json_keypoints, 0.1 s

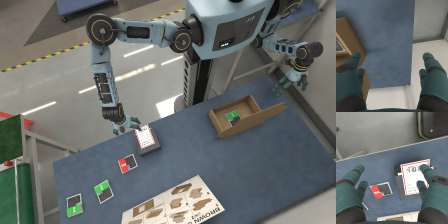R 192 -580 929, 0 1 -100, 20 98 1, 104, tips 19 -60 131, 19 61 131, -19 60 131, -19 -60 131. L 341 254 967, 27 -3 -96, 18 98 1, 112, tips 19 66 132, 19 -66 131, -19 -66 131, -19 66 131. Base. Camera 566 -442 1811, -39 9 -92, 38 92 -7
{"right": {"points": [191.6, -580.6, 1049.4, 179.4, -640.6, 928.9, 204.6, -518.7, 929.9], "thumb": [18.6, -60.0, 131.3], "index": [18.6, 60.6, 131.3], "middle": [-18.6, 59.8, 131.4], "ring": [-18.6, -59.9, 131.3]}, "left": {"points": [308.9, 258.2, 1082.5, 352.5, 318.8, 967.8, 329.2, 189.2, 966.1], "thumb": [18.5, 66.3, 131.6], "index": [18.6, -66.3, 131.0], "middle": [-18.6, -66.1, 130.8], "ring": [-18.6, 66.4, 131.0]}, "base": [0.0, 0.0, 0.000]}

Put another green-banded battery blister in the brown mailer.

{"right": {"points": [183.8, -610.9, 1049.5, 171.3, -671.6, 929.3, 196.3, -549.5, 929.6], "thumb": [18.5, -60.5, 131.3], "index": [18.6, 60.6, 131.4], "middle": [-18.6, 59.7, 131.4]}, "left": {"points": [309.1, 258.3, 1082.4, 352.7, 319.1, 967.8, 329.4, 189.5, 965.9], "index": [18.6, -66.2, 131.1], "middle": [-18.6, -65.7, 130.7], "ring": [-18.6, 66.3, 131.1]}}
